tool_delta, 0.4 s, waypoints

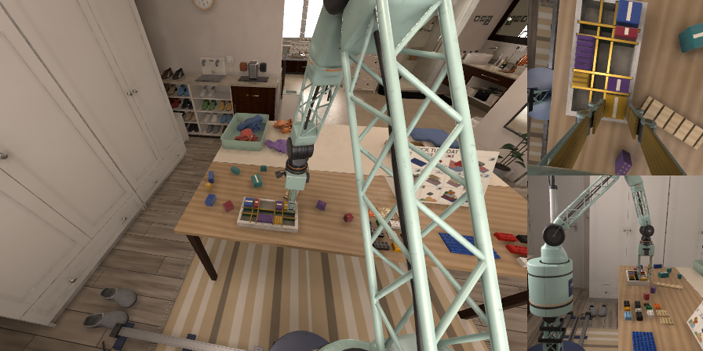R 137 717 573, 0 100 0, 12 0 99, 51. Base. Camera 783, 0 67 74, 100 0 0

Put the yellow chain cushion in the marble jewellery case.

R500500500500500500515 B500500500
